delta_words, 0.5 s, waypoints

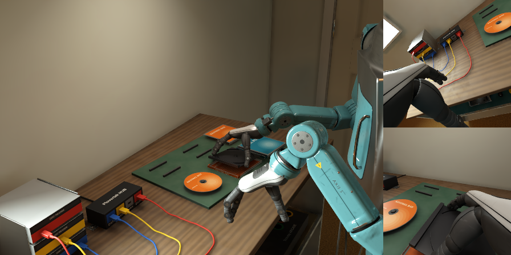R 105 637 1225, -42 79 -44, -78 -7 63, 96, tips 15 -18 119, 21 106 124, 4 113 123. L 129 546 770, 6 100 -1, 98 -6 -21, 96, tips 15 12 123, 21 -106 124, 4 -106 125. Base. Camera 678, -1 39 92, 100 3 0

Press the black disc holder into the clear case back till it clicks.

R left 2 down 14 near 13 cw 1 tipleft 1t500503501i500500500m500494502 L right 0 B500500500
